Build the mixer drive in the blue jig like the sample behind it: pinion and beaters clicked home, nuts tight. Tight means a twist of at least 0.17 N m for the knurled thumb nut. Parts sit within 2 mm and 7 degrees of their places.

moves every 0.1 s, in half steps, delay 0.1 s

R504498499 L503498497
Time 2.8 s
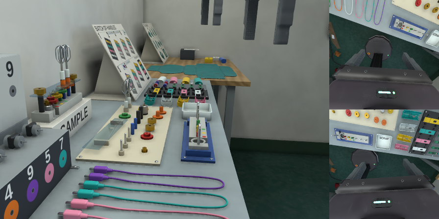C517 R532502468500600500486500599110e599413495 L543508382500600500486500599110e579392327

B504501494
B514503480
L500500498 B526505463
B535506450
B539506444
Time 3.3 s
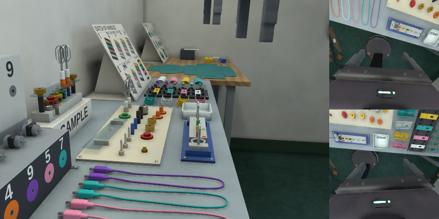C517 R533502475500600500496500600110e601413495 L535507388500600500496500600110e564392330

B537506447
R504498499 B529505458
B517503474
hold
hold
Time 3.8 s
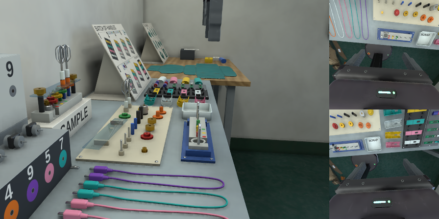C517 R533502484500600500510500600110e606413495 L523508398501600500509500600110e546392337

hold
hold
hold
hold
hold
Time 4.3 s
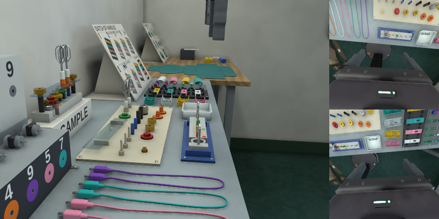C517 R533502484500600500509500600110e605413495 L524508398500600500509500600110e546392337

hold
R507496496
hold
L500500490
L497500470
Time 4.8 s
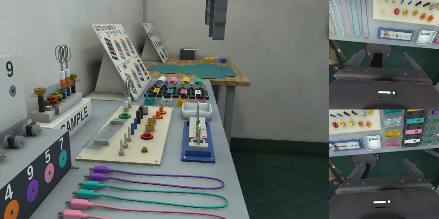C517 R534502484500600500509500600110e605413495 L524507397500600500509500600110e546392336

L496498446
L495498425
L494498413
R503498497 L494498411
L494498411
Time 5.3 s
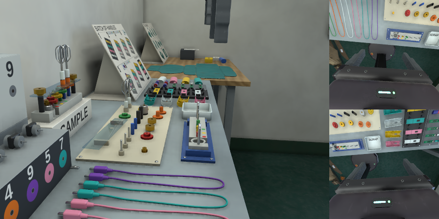C517 R534502484500600500509500600110e605413495 L522507377500600500509500600110e548388321

L494500411
L494500413e506500435
L494498413e499510422
L494498409e500514420
L494500419e521494456
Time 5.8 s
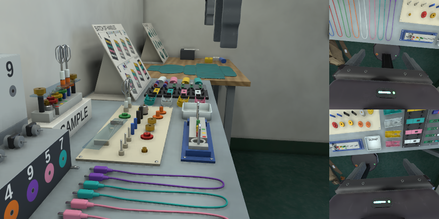C517 R534502484500600500509500600110e605413495 L520507353500600501509499600110e550388300

L497500451e524486497
hold
hold
hold
hold
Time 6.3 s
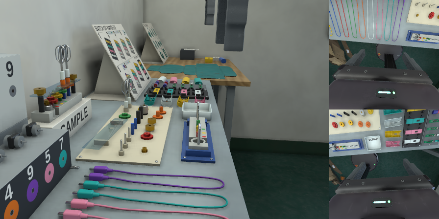C517 R534502484500600500509500600110e605413495 L519507348500600500509500600110e553386300

hold
hold
L505498495
hold
L503498497
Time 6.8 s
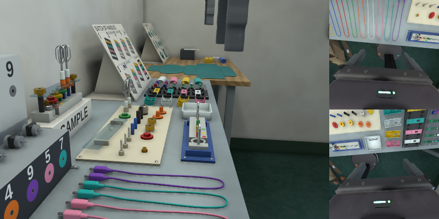C517 R534502484500600500509500600110e605413495 L520507347500600500509500600110e553386299

hold
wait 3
R504500499
R505502503498500500500
R505504505495500503500
R507506505495498503500
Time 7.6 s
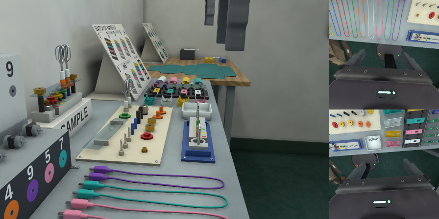C517 R534503485499600498509502600110e606414495 L520507347500600500509500600110e554386299

R508508506495498503500e512522509
R507510505493498504500e515530513
R505514503491496506500e515532513
R504518501489494507500e513536513
R503522495487492505500e514542515
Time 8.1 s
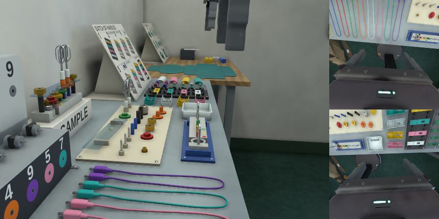C517 R535507486495599489505511599110e611422498 L520507347500600500509500600110e554386299

R500526492487490507500e505546513
R497528486487488507500e507550515
R495530479485486507500e501554514
R489532472485482507500e493556514
R484532467488478509500e489556513
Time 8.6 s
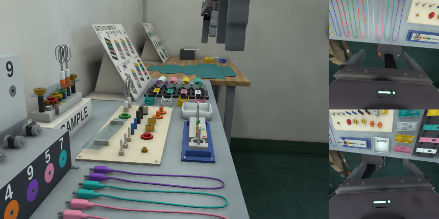C517 R533515482491596475491525597110e612435502 L520507347500600500509500600110e554386299

R482532459488476509500e482554510
R477530452488472509500e469552509
R474528449490468510500e461550507
R471526447492466510500e460548503
R469522446494466510500e451542503
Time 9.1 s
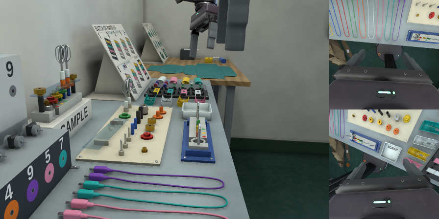C517 R526524470492592462462532587110e604449504 L520507347500600500509500600110e554386299

R469518446496464511500e446530498 Le495498505
R468512448501460512500e444520496 L503500497
R470508451505460511500e437512496
R472506457506460509500e435498492
R472502465509460510500e440494489
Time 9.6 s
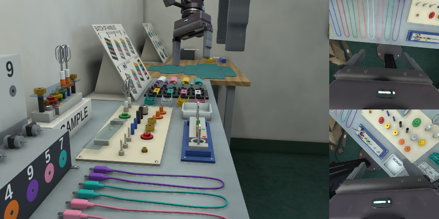C517 R517528456498592460430527566110e589453502 L520507347500600500509500600110e554386299

R474498475510462510500e444486488
R476496483512464509500e446478488
R475492491516464509500e447472483
R477490499518466508500e451470484
R479486505518470506500e457468483
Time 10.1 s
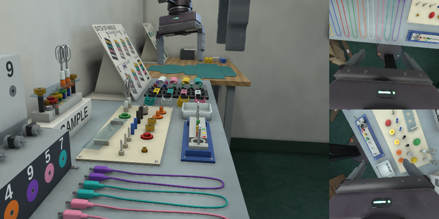C517 R509527453502596473409513539110e575447499 L520507347500600500509500600110e553386299

R480486511518472506500e461464480
R481484517518476506500e469462482
R482480519517478504500e471462482
R484480520517480504500e473466482
R486482520515484505500e480470484
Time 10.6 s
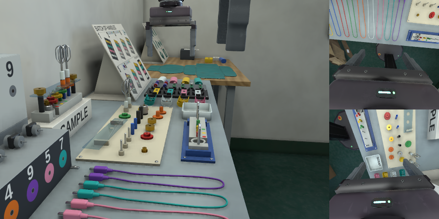C517 R503523458502599490402504518110e568437494 L520507347500600500509500600110e554386299

R490482519513488503500e484472485
R491484516511490502500e487476487
R495486513509492502500
R498490509506496501500
R499494504504498501500
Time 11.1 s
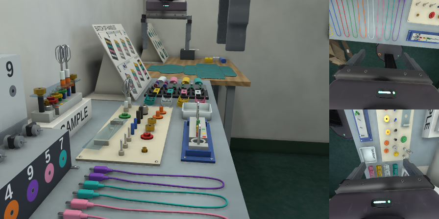C517 R501519463500600499401500510110e566432492 L520507347500600500509500600110e554386299

hold
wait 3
R503498495
R505496495
hold
hold
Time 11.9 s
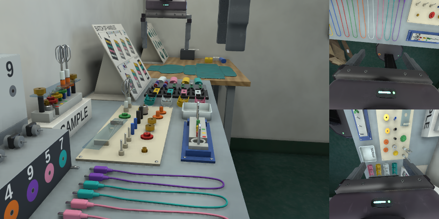C517 R501519463500600500400500510110e566431492 L520507347500600500509500600110e554386299

R500500498
R487504497
R473512498500500500460
R465520500500500500460
R465528500500500500460
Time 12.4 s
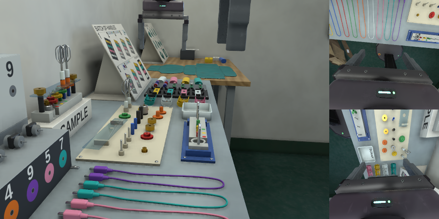C517 R496521463500600500400500510110e561432489 L520507347500600500509500600110e554386299

R469536499
R473544500500500500460
R477552499500500502460e466516477
R482560500500500502465
R485568499
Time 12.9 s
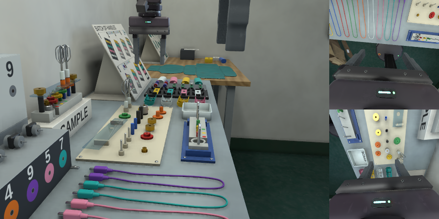C517 R488534463500600500400500509049e553437484 L520507347500600500509500600110e554386299

R490574500
R494570499
R498562498
R501544496
R502526498
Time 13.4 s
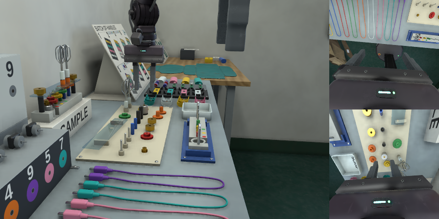C517 R485553463500600499400500509035e548446481 L520507347500600500509500600110e554386299

R502510500
hold
hold
hold
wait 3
R503510495
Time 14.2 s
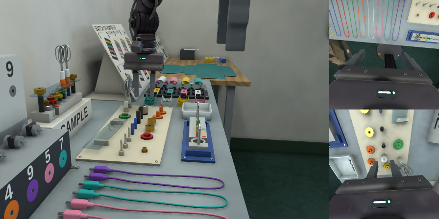C517 R485555463500600499400500510035e548447480 L520507347500600500509500600110e554386299

R503524495502502500500
R501532496
R502532498500500500500
R504524499
R502514500
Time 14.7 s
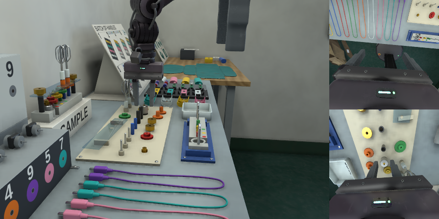C517 R485563463500600500401500510035e546452478 L520507347500600500509500600110e554386299

hold
R503500497
R502498498500500500465
hold
hold
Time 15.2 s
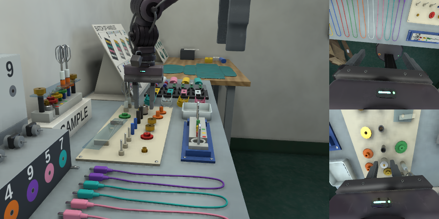C517 R485564463500600500401500510033e545452478 L520507347500600500509500600110e554386299

hold
hold
hold
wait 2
R505482495
R509466488
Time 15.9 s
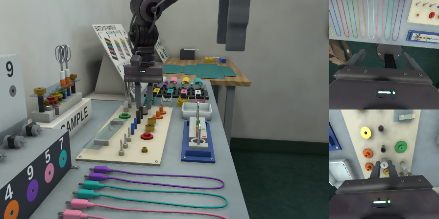C517 R485563462500600500401500510022e546452478 L520507347500600500509500600110e554386299

R516464472
R525470455
R535478437
R544484422
R548488415
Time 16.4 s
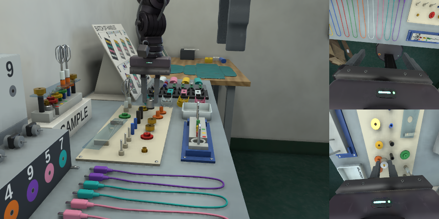C517 R493556449500600500401500510022e548448481 L520507347500600500509500600110e554386299

R548490413e489498488
R549490411e483498481
R549490411e479500480
R550490413e478502474
R550490413
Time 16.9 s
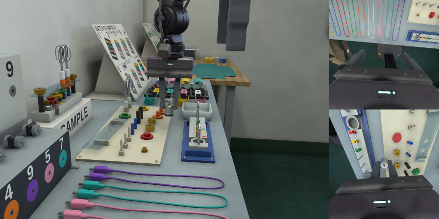C517 R506554425500600500401500510022e544448477 L520507347500600500509500600110e554386299

R548492413
R548494413
R544498422
R537504438
R524512460
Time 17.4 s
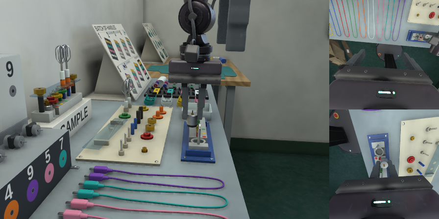C517 R518553403500600500401500510022e537451466 L520507347500600500509500600110e554386299

R514514478
R506508492e493498487
Re496496493
R502498500
hold
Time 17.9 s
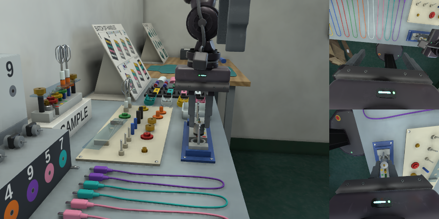C517 R520555400500600500401500510022e536452464 L520507347500600500509500600110e554386299

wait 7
R500500502
R501500504
hold
hold
hold
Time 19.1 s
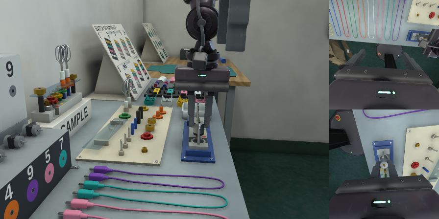C517 R519555401500600500401500510022e536452464 L520507347500600500509500600110e554386299

R502508500
R502518500
R502518500
R502512500
R502510500
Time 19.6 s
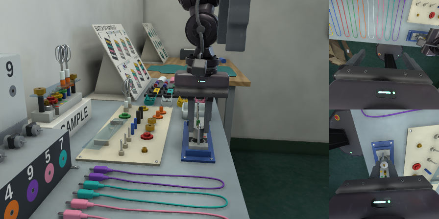C517 R519559401500600500401500510022e536454463 L520507347500600500509500600110e554386299

R502506500
hold
R502502502
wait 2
R502506502
R502510502
R502508502
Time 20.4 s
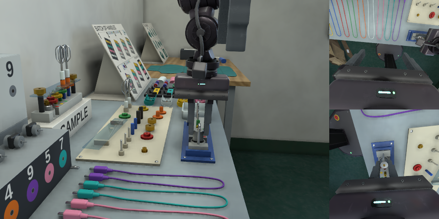C517 R519560400500600500401500510022e535455463 L520507347500600500509500600110e554386299

R502502502500500500510
R502500502500500500508
hold
hold
R502498500
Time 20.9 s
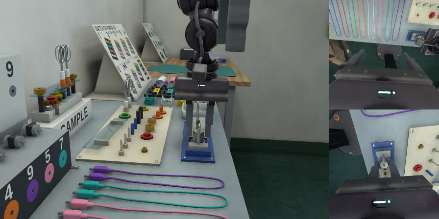C517 R519561401500600500401500510031e536455463 L520507347500600500509500600110e554386299

R502486500
R502476500
R502480500
R502490500
hold
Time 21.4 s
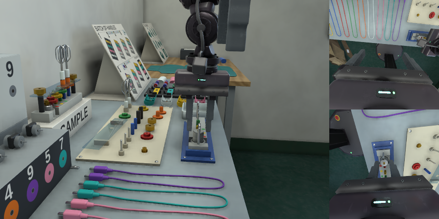C517 R519557401500600500401500510030e536453464 L520507347500600500509500600110e554386299

hold
R502498502500500502483
hold
hold
hold
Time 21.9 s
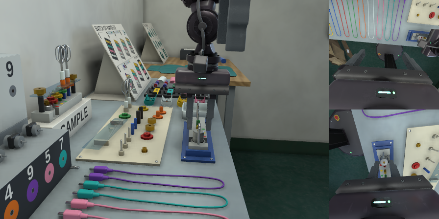C517 R519557401500600500401500510020e536453464 L520507347500600500509500600110e554386299

hold
hold
R502502500
R502510500
R502518500
R502522500
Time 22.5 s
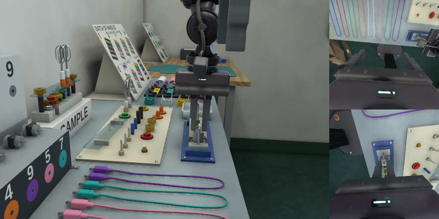C517 R519558401500600500401500510013e536454464 L520507347500600500509500600110e554386299

R502528502
R502530502
R502532502
R502524502
R502522502
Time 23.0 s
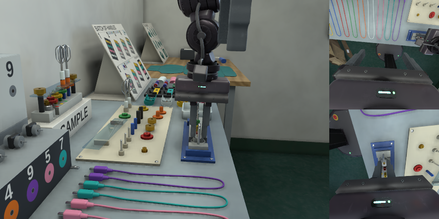C517 R519561401499600500400499510013e536456463 L520507347500600500509500600110e554386299

R502516502
R502510502
R502506502
R502502500500500500500
hold
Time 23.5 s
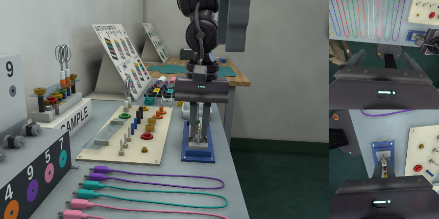C517 R519561401500600500400500510013e536456463 L520508347500600500509500600110e554386299

hold
R502482500e497482497
R500460500e500474502
R498444500e502470508 Le493500504
R494442499500500500507
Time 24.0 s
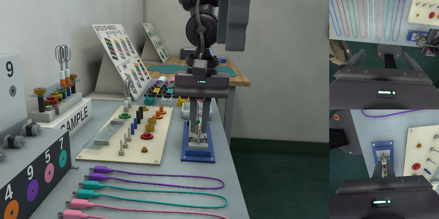C517 R519555401500600500400500510013e536451464 L520507347500600500509500600110e553386299

R474456496
R451474491
R431492485
R419500486
R426504488
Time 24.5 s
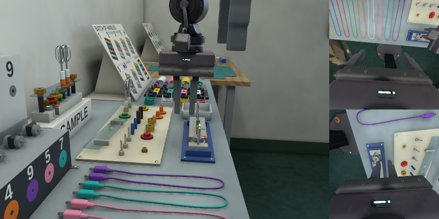C517 R506548398500600500401500510020e533448458 L520507347500600500509500600110e554386299

R440508489
R455518492
R464530494e490514465
R472544496e490520465
R483550496
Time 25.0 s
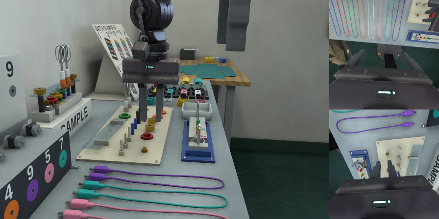C517 R491553396500600500400500510020e530452449 L520507347500600500509500600110e554386299

R491544498
R498530500
R502514502
hold
hold
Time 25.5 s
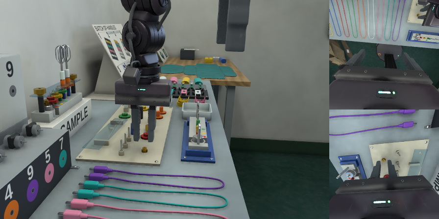C517 R489562395500600500400500510020e529456446 L520507347500600500509500600110e554386299

hold
hold
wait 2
R502512500
R504524499
R504524499
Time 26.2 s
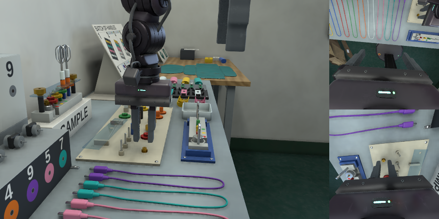C517 R489564395500600500401500510020e529458446 L520507347500600500509500600110e554386299

R502516500
R502508500
hold
hold
R502498502500500500480
hold
